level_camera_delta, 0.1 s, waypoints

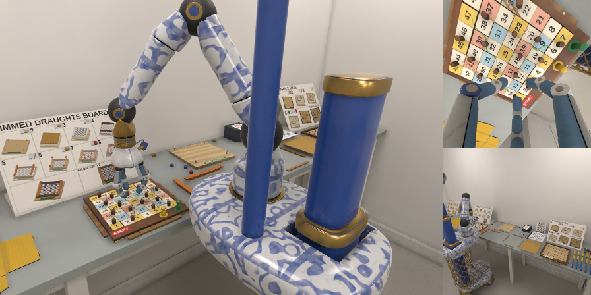R -271 447 768, 0 100 1, 65 1 -76, 36, tips 0 -27 146, 22 13 146, -22 13 146. Base. Camera 542, 1 36 93, 100 -3 0

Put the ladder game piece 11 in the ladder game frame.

R561434491499501500513t500494500i505503500m494503500 B500500500
